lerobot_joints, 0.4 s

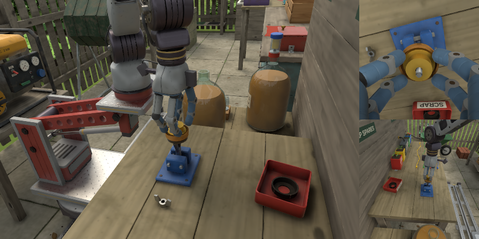R joints 51 21 107 0 52 -129, 632 -395 139, 1 0 -100, 21 98 0, 32, tips 18 -24 147, 18 24 147, -18 24 147, -18 -24 147. Torso joints 327. Base. Camera 804 -867 452, -28 81 -52, 95 30 -5
{"j1.pos": 50.6, "j2.pos": 20.8, "j3.pos": 107.1, "j4.pos": 0.1, "j5.pos": 51.7, "j6.pos": -128.7, "grip.pos": 25, "thumb_x.pos": 18.0, "thumb_y.pos": -23.7, "thumb_z.pos": 146.8, "index_x.pos": 18.4, "index_y.pos": 24.0, "index_z.pos": 146.6, "middle_x.pos": -18.4, "middle_y.pos": 24.0, "middle_z.pos": 146.9, "ring_x.pos": -18.4, "ring_y.pos": -23.9, "ring_z.pos": 147.1, "t1.pos": 326.9, "forward.pos": 0.0, "left.pos": 0.0, "turn_left.pos": 0.0}

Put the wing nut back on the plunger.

{"j1.pos": 51.3, "j2.pos": 19.4, "j3.pos": 103.5, "j4.pos": 0.1, "j5.pos": 56.8, "j6.pos": -129.3, "grip.pos": 24, "thumb_x.pos": 18.0, "thumb_y.pos": -22.7, "thumb_z.pos": 146.8, "index_x.pos": 18.4, "index_y.pos": 23.9, "index_z.pos": 146.7, "middle_x.pos": -18.4, "middle_y.pos": 23.7, "middle_z.pos": 147.0, "ring_x.pos": -18.4, "ring_y.pos": -22.8, "ring_z.pos": 147.1, "t1.pos": 327.0, "forward.pos": 0.0, "left.pos": 0.0, "turn_left.pos": 0.0}
